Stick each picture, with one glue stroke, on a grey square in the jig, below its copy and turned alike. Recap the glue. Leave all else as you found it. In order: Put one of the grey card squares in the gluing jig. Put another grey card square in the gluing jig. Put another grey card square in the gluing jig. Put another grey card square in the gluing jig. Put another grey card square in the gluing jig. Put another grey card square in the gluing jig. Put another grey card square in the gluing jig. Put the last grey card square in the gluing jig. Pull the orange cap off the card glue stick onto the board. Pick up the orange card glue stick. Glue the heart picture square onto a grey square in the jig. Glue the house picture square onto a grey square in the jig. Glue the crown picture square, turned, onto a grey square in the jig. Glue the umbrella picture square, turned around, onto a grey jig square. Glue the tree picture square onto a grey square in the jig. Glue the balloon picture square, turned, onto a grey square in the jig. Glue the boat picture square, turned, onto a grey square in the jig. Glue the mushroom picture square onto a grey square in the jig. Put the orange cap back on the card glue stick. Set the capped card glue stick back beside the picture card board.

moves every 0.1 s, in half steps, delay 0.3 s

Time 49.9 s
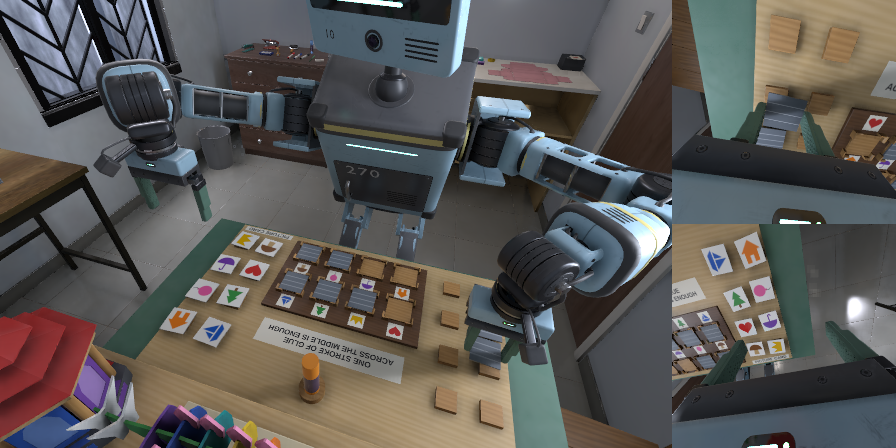C540 R426600376500600499405501530110e398569444 L566634325500600499407500537049e637581359

L425500584501496501500e449490478
L427500582e443486478
L427500585500498500500e431490476
L427500585500496500500e422488479
L428500584
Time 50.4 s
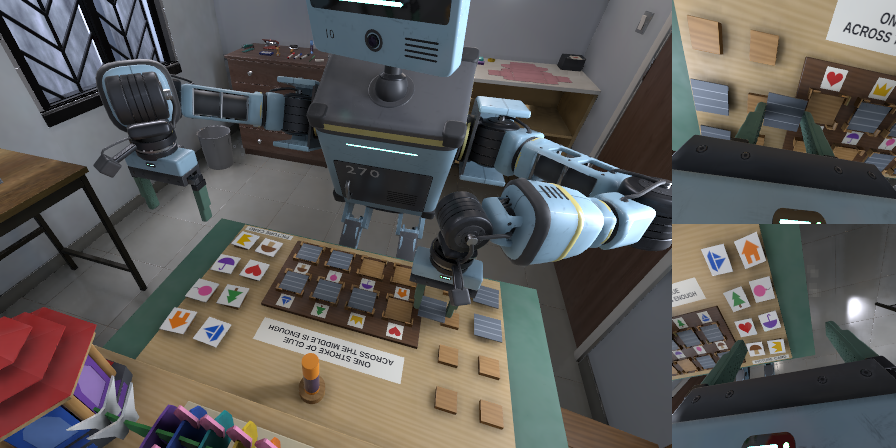C540 R426600376500600499405501530110e398569444 L549634346499600499406500533049e626580354

L430498577501496501500
L437504572
L452500554
L469500537
L486500517
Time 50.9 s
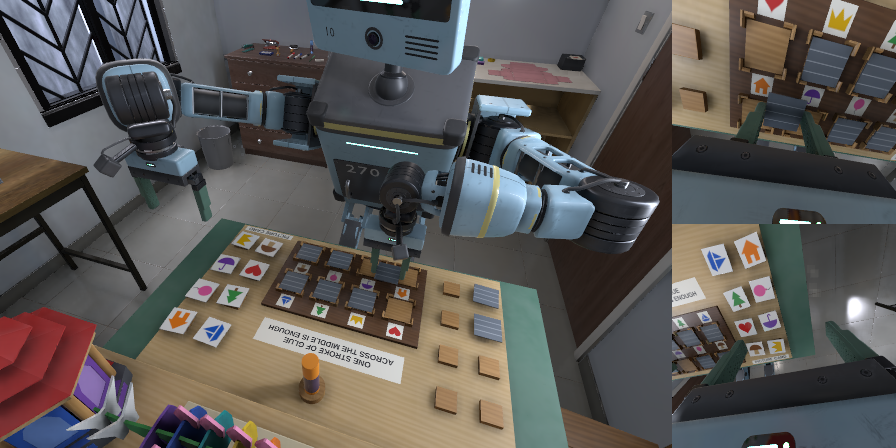C540 R426600376500600499405501530110e398569444 L529634370500600499405500530049e605577349

L496500504
L500502500
L500502500500498500500
hold
hold
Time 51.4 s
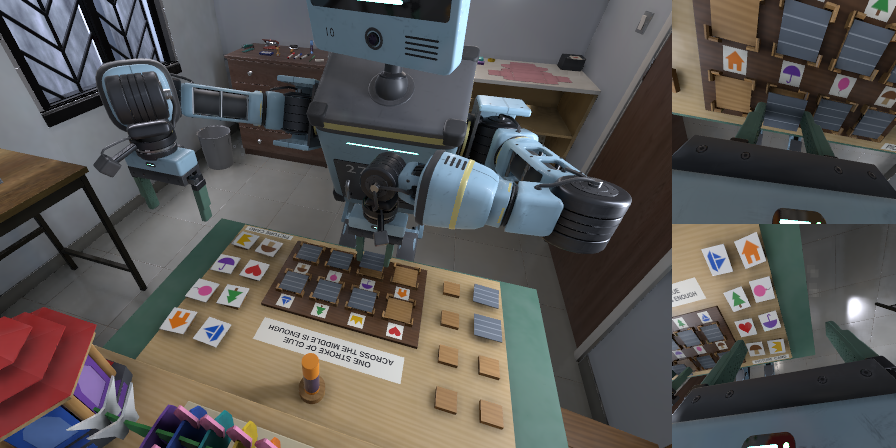C540 R426600376500600499405501530110e398569444 L523634377500600499405500530049e595577349

L500506500
L500516500
L500522500
L501524499
L501518499
